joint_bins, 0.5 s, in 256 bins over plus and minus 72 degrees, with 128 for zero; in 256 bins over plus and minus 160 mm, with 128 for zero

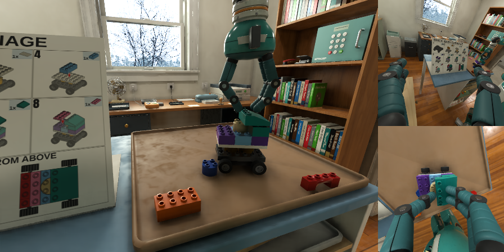R joints 74 103 -61 122 -76 89 -2, 334 -398 1021, -5 -5 -100, -77 -64 7, 18, tips 0 -18 146, 12 17 147, -12 17 147. L joints 19 63 43 88 -59 88 -121, 421 455 1198, 58 -79 -19, -76 -61 22, 126, tips 0 75 145, 12 -74 147, -12 -74 147. Torso joints 480. Base. Head -45 17. Camera 174 -66 1080, 67 -68 -29, -71 -70 0

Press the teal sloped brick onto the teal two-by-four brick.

126 127 127 128 126 125 128 38 128 128 128 128 128 128 128 128 128 128 128 128 128 128 128 128 255 128 128 128 128 128 128 128 128 128 128 128 128 128 128 128
